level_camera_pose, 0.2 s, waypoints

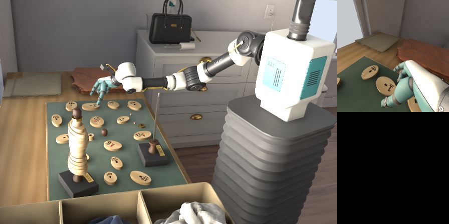R -263 757 1477, -44 87 -24, -47 1 88, 61, tips 15 -5 124, 15 98 125, 6 44 74, -10 40 66, -21 39 60. Base. Camera 822, 5 47 88, 99 -11 0
R434689619456587476453501588061t500500500i500500500m500500500r500500500l500500500 B500500500

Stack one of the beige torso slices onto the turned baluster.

R432692619456587476453501588053t500505500i500494500
